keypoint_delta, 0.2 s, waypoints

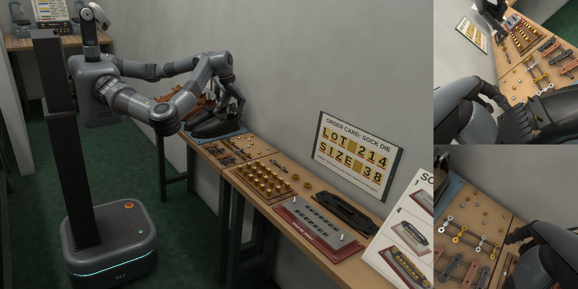R 66 532 1237, -28 92 -27, 90 34 25, 71, tips 17 -13 122, 29 105 123, 6 44 75, -13 41 67. L 54 580 1493, 11 99 5, -65 3 76, 32, tips 17 -13 123, 26 -79 125, 6 -45 63, -14 -43 56. Base. Camera 1485, 2 48 88, 100 -3 0

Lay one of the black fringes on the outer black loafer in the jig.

R500500500504501502496498499t500500500i500501500m500500501r500500500 L495501492510499488491500511t503480497i498520496m500500500r500500500 B500500500
